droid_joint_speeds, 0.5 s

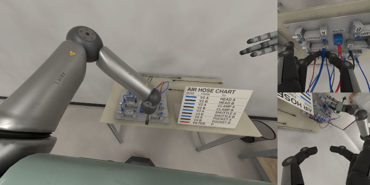R joints 146 59 -136 70 -74 71 -20, 561 -392 1364, 20 76 -61, -71 54 44, 30, tips 0 -25 129, 23 103 129, 0 23 130, -23 102 129. L joints 107 -2 -124 115 -58 -25 102, 479 -38 979, 47 -9 -88, 20 98 1, 6, tips 0 12 144, 23 -85 142, 0 -11 146, -23 -84 143. Torso joints 832. Base. Head 6 49. Camera 133 4 1555, 65 7 -76, 10 -99 0

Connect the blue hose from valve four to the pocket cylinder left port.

[0.00, 0.00, 0.00, 0.00, 0.00, 0.00, 0.00, 0.76, 0.000, 0.000, 0.000, 0.000, 0.000, 0.000, 0.000, 0.000, 0.000, 0.000, 0.000, 0.000, -0.04, -0.02, -0.02, -0.07, 0.03, -0.01, -0.05, 1.00, 0.000, 0.000, 0.000, 0.000, 0.000, 0.000, 0.000, 0.000, 0.000, 0.000, 0.000, 0.000, 0.000, 0.000, 0.000, 0.000, 0.00, 0.00]
